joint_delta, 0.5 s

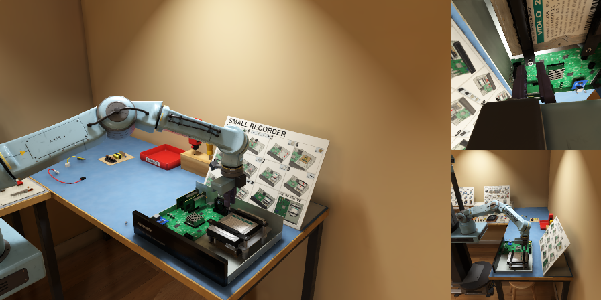R joints 14 68 -40 52 15 84 19, 664 -334 101, 0 0 -100, -100 1 0, 16. Torso joints 537. Base. Camera -118 -935 656, 72 58 -37, 63 -78 2

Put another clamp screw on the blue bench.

R499505504514511479502500
